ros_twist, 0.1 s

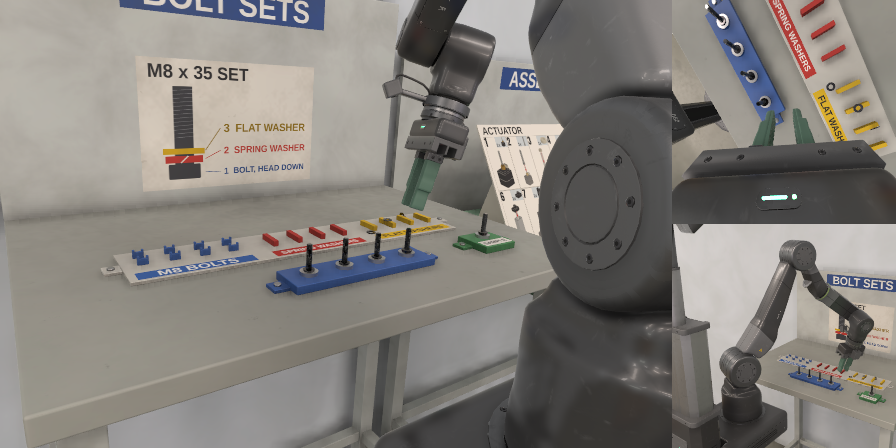R 480 -186 943, 0 31 -95, 92 -37 -12, 25. Base. Camera -58 319 1116, 79 -54 -29, -55 -84 6

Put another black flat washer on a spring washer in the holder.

twist: {linear: {x: 0.132, y: -0.144, z: -0.024}, angular: {x: 0.56, y: -0.11, z: 0.33}}
gripper: {position: 0.025}
cmd_vel: {linear: {x: 0.000, y: 0.000}, angular: {z: 0.00}}
